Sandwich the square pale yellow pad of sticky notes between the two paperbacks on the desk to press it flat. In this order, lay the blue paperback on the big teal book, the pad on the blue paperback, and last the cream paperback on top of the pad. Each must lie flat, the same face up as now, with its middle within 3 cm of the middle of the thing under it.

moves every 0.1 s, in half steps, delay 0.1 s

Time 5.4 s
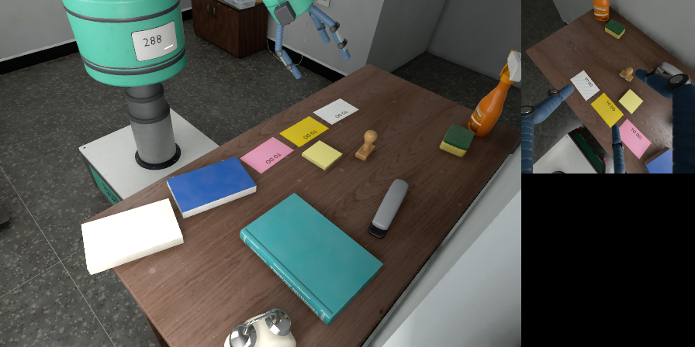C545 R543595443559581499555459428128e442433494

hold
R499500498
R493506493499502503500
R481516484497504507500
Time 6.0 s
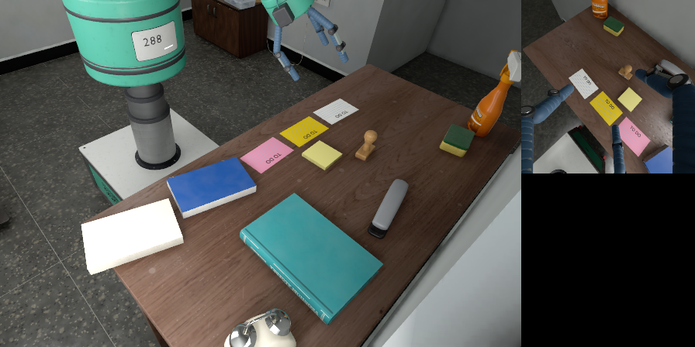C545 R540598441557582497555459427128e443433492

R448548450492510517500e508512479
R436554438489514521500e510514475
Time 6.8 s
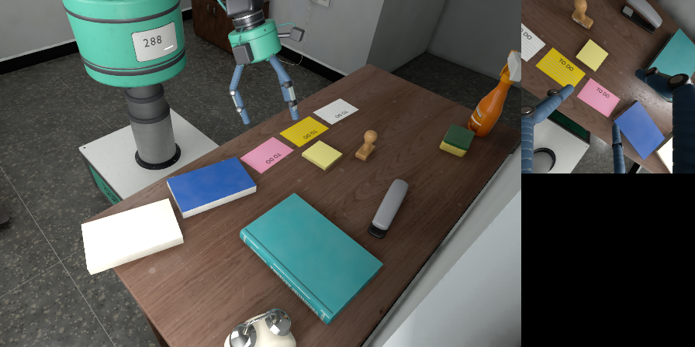C545 R510619410530591473551460424128e445443479

R424532396470518512500e509530454
R431528388465516508500e511532446
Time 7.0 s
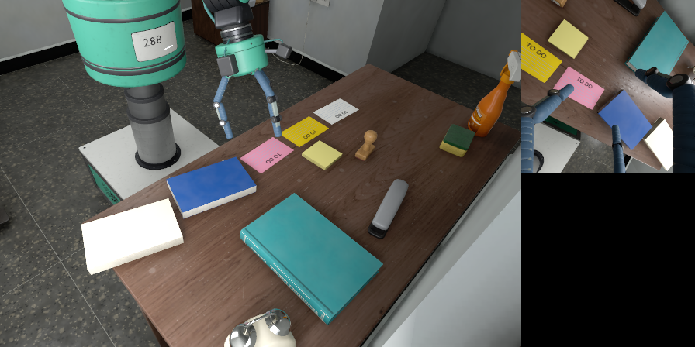C545 R503622401525590464549456424128e446445475

R440524399468512501500e509536445
R457510411469510496500e504530453
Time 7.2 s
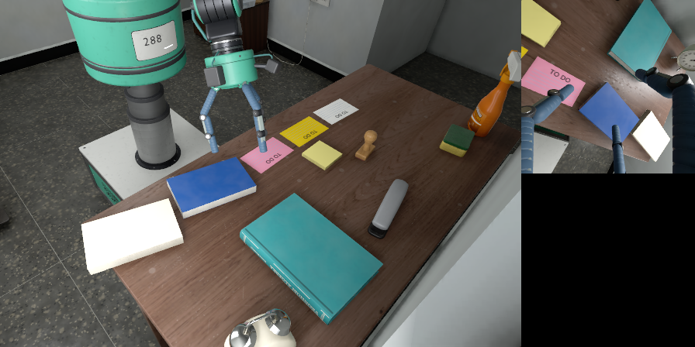C545 R495626388521586453546449428128e446449469

R466508422471508492500e503530456
R477508432472504489500e501532457
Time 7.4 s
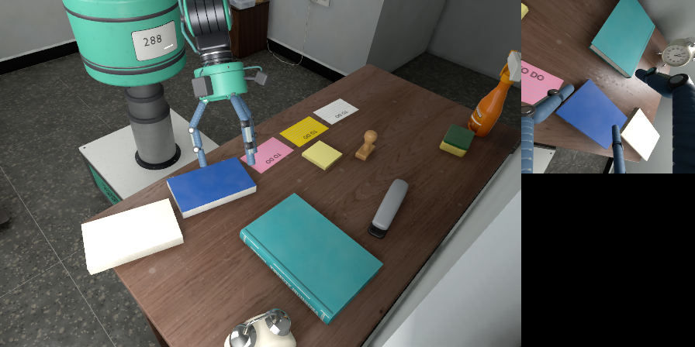C545 R491627380521580444542441432128e446452465

R487504445475500487500e496534460
R493502455481498484500e493532466
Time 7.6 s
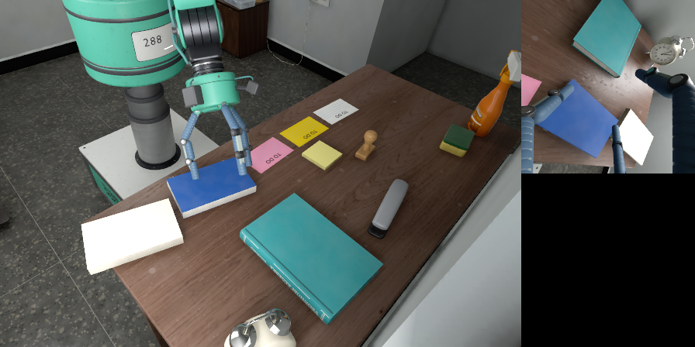C545 R489627373524574437539433437128e445455460

R500500465485498483500
R501500476488498484500
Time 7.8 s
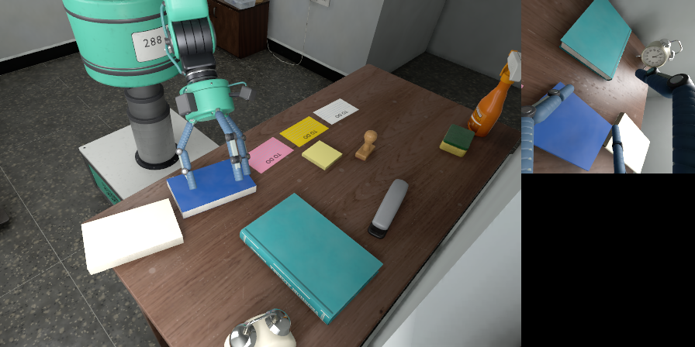C545 R488628369529569433536428441128e444458458

R505500481489496486500e497520476
R504502488492496486500
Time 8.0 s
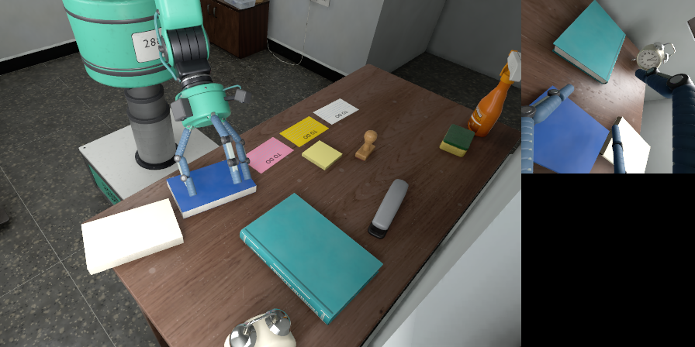C545 R489628366533564431532424444128e444461455

R505500492494498490500
R503500498496498493500
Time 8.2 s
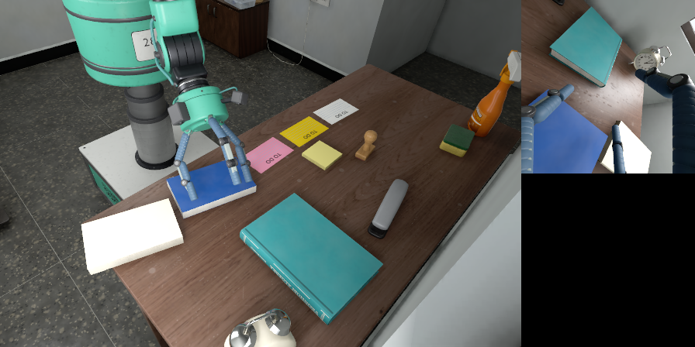C545 R489628365537561430530421446128e443462453

hold
R499500498
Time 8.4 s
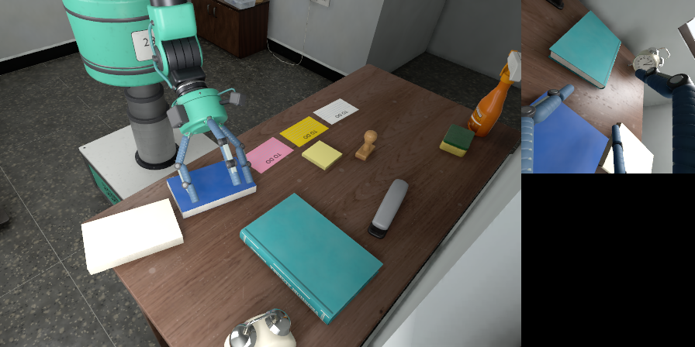C545 R490628365538559429528420448128e443463453

hold
hold
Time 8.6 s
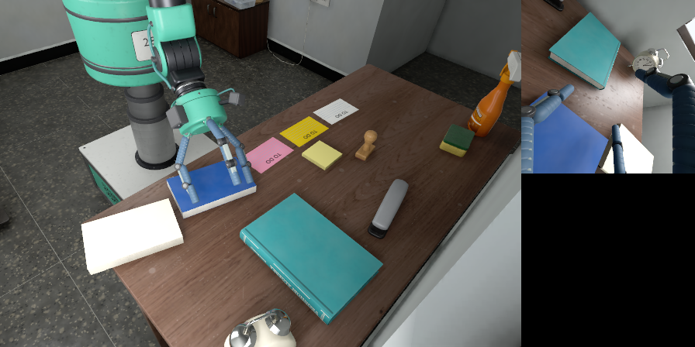C545 R490628365538559429528419448128e443463453

hold
R498526501500500500475
R497552502
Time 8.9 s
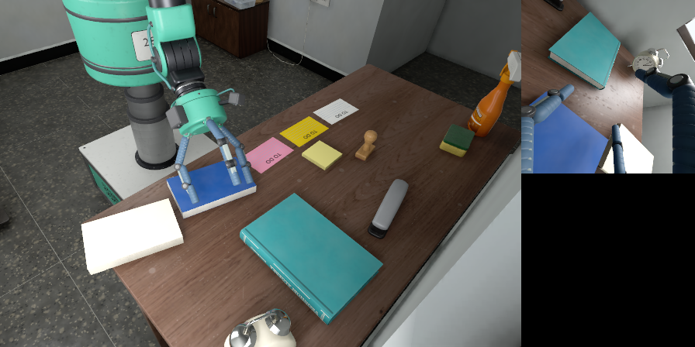C545 R490628365538559429528419448128e443464452

R492558510
R487540520500498500500
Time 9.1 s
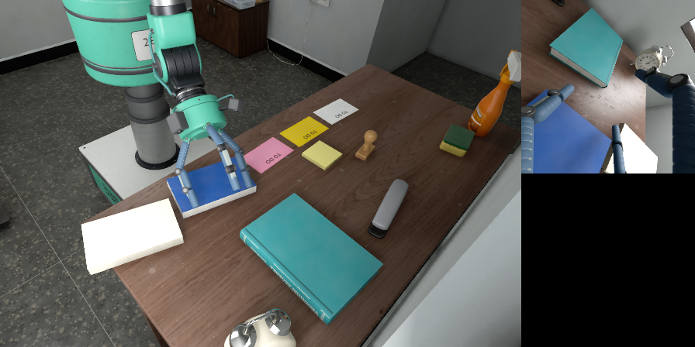C545 R489635365538560429528420448121e445469449

R483520534500492500500
R481508545500486500500
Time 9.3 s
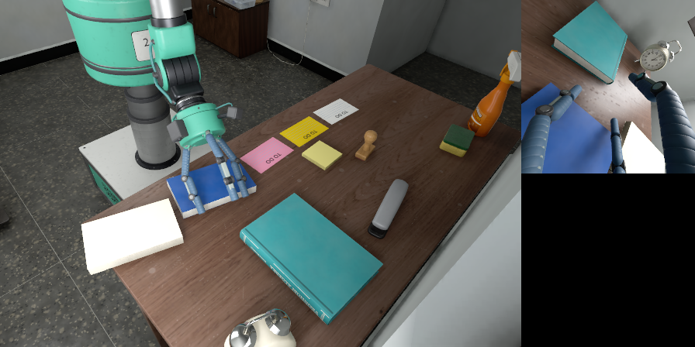C545 R488638367539560430529420448103e444471448

R479502553503482501500
R479502553503480501500
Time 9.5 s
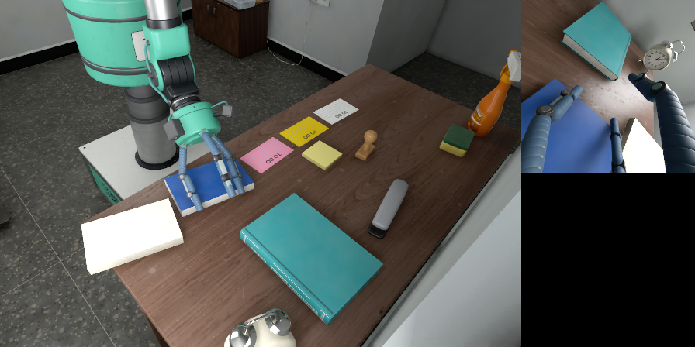C545 R486639372543559432532420450103e441470449

R479502550501480502500
R480502552501480502500
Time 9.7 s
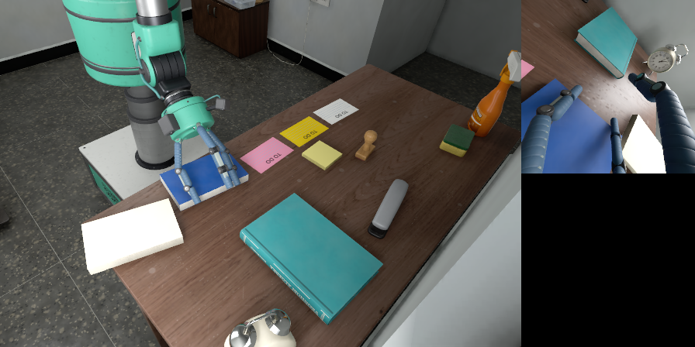C545 R483639378547560436535420452103e438469449

R482502547501482502500
R483504541503486501500
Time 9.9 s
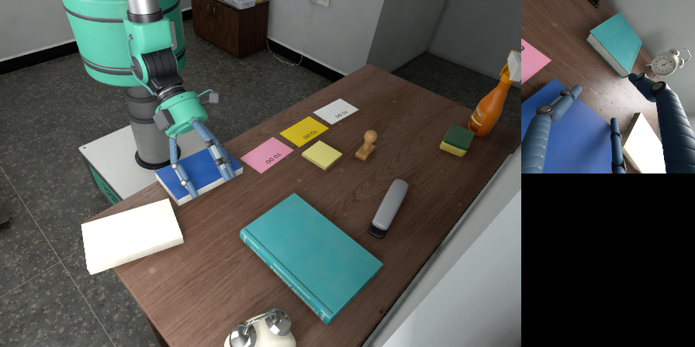C545 R482639383551560439539420454103e435468449

R488504531503490501500
R494504520501492502500
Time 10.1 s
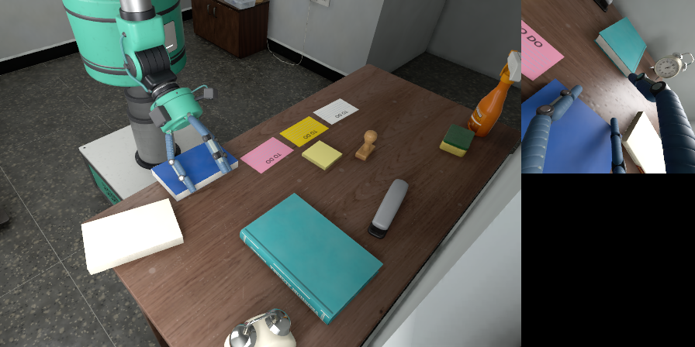C545 R480639386554561441541420455103e433467449

R496502512
hold
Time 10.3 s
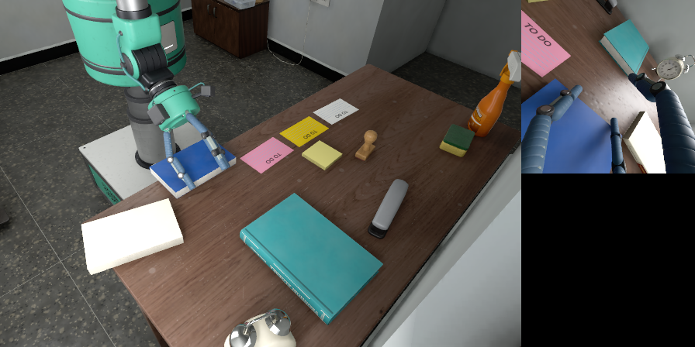C545 R480639388555561443543421457103e432467449

hold
hold
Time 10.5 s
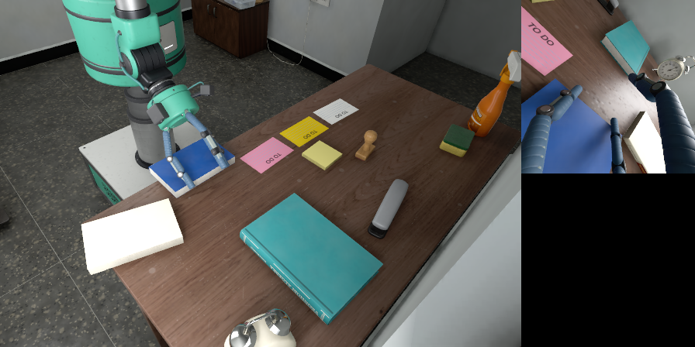C545 R479639388555561443543421456103e432467449

R493480507
R483460518502500499490
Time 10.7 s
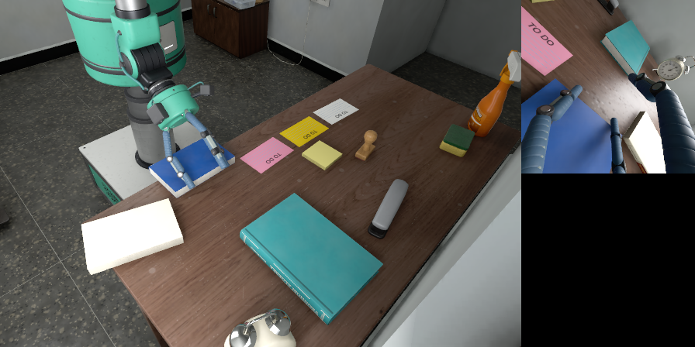C545 R479638389555561443543421456103e432466450

R461464540
R442488562500500500479
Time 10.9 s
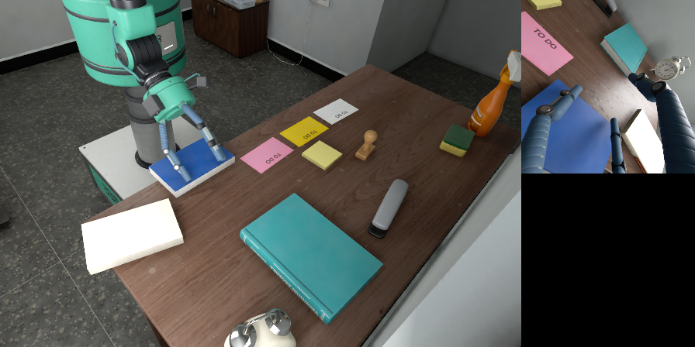C545 R475633392555561443542421456103e429461453

R429500572
R425502577501500502470
